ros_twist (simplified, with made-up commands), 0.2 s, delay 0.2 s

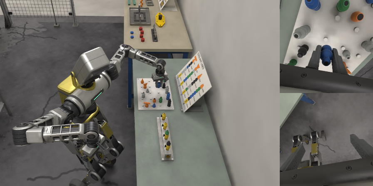R 334 -315 1094, 0 0 -100, 0 -100 0, 110. L 252 560 844, 0 1 -100, -68 -74 -1, 25. Base. Camera 829 -810 2193, -34 63 -70, 86 50 3

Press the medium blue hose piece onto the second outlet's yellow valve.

right_twist: {linear: {x: 0.000, y: 0.000, z: 0.000}, angular: {x: 0.00, y: 0.00, z: 0.00}}
right_gripper: {position: 0.110}
left_twist: {linear: {x: 0.128, y: -0.190, z: 0.050}, angular: {x: 0.00, y: 0.00, z: 0.00}}
left_gripper: {position: 0.000}
cmd_vel: {linear: {x: 0.000, y: 0.000}, angular: {z: 0.00}}
